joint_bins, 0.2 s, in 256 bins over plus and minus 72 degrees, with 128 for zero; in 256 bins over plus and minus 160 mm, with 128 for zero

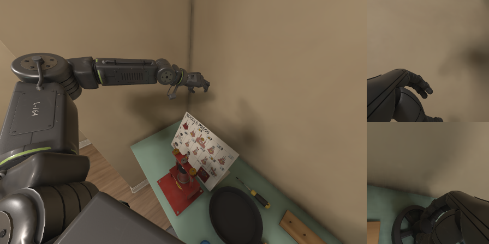R joints 45 61 -122 48 29 -19 137, 337 -659 27, 0 0 -100, 38 -92 0, 19, tips 12 23 104, 20 54 105, 5 54 105, -8 33 50, -18 33 45. L joints 118 54 -119 101 96 -19 -30, 622 176 508, 62 -2 -79, -33 90 -27, 41, tips 12 -13 105, 20 -66 106, 5 -66 105, -8 -34 55, -18 -33 50. Torso joints 927. Base. Camera 128 32 801, 65 30 -70, 41 -91 0

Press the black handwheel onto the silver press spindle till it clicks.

129 130 128 131 127 126 128 12 128 128 128 128 128 128 128 128 128 128 128 128 128 128 128 128 128 128 128 128 128 128 128 128 128 128 128 128 128 128 128 128 128 128 128 128 128 128 128 128 128 128
